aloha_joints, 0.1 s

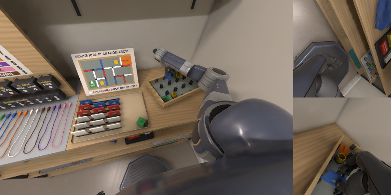R joints 46 78 -85 62 38 -94 102, 593 -452 968, 8 -3 -100, 7 -100 4, 4, tips 15 36 124, 24 55 126, 6 55 126, -10 40 64, -21 39 58. L joints 1 -24 61 66 54 -98 -1, 99 251 686, 6 -99 -14, -40 -15 90, 96, tips 15 12 123, 21 -106 124, 4 -106 125, -13 -107 122, -28 -104 102. Torso joints 612. Base. Head -25 52. Camera 100 -32 1466, 55 -26 -79, -42 -91 0
[0.024, -0.423, 1.063, 1.150, 0.936, -1.704, -0.025, 1.00, 0.015, 0.012, 0.123, 0.021, -0.106, 0.124, 0.004, -0.106, 0.125, -0.013, -0.107, 0.122, -0.028, -0.104, 0.102, 0.801, 1.364, -1.475, 1.089, 0.662, -1.633, 1.785, 0.04, 0.015, 0.036, 0.124, 0.024, 0.055, 0.126, 0.006, 0.055, 0.126, -0.010, 0.040, 0.064, -0.021, 0.039, 0.058, 0.612, 0.000, 0.000, 0.000, -0.435, 0.913]

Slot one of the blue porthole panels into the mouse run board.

[0.024, -0.423, 1.063, 1.150, 0.936, -1.704, -0.026, 1.00, 0.015, 0.012, 0.123, 0.021, -0.106, 0.124, 0.004, -0.106, 0.125, -0.013, -0.107, 0.122, -0.028, -0.104, 0.102, 0.804, 1.367, -1.480, 1.090, 0.673, -1.635, 1.781, 0.00, 0.015, 0.039, 0.124, 0.024, 0.054, 0.126, 0.006, 0.053, 0.125, -0.010, 0.040, 0.064, -0.021, 0.039, 0.058, 0.612, 0.000, 0.000, 0.000, -0.434, 0.913]
